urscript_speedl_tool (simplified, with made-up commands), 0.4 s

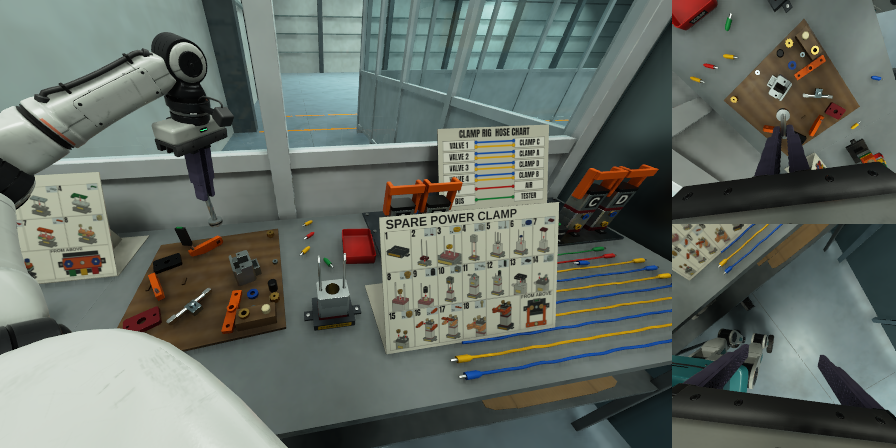R 363 213 -117, 0 100 0, 81 0 -59, 128. L -301 264 484, -19 98 7, -32 0 -95, 11. Base. Head 36 36. Camera 540, 0 59 81, 100 0 0

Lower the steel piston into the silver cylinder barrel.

right: speedl(in_tool([0.000, 0.000, 0.000, 0.00, 0.00, 0.00]), a=5)
right: rq_move(0)
left: speedl(in_tool([0.240, 0.026, -0.115, -0.08, 0.01, -0.36]), a=5)
left: rq_move(255)
set_base([0.000, 0.000, 0.000])
set_head([0.00, 0.00])
